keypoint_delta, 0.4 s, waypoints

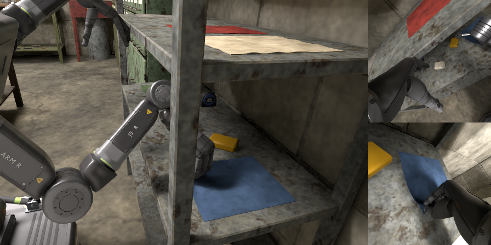R 54 408 546, 0 100 0, 90 0 -43, 0, tips 14 39 124, 22 50 126, 4 49 125, -13 47 122, -27 49 109. L -225 125 771, 0 100 0, -95 0 -31, 96, tips 15 12 123, 21 -106 124, 4 -106 125, -13 -107 122, -28 -104 102. Camera 1023, 2 44 90, 100 -4 0

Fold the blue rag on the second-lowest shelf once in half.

R507487501510501494510499495t502520493i498488495m501495497r500501500l500501500 L501500500499500500499500500
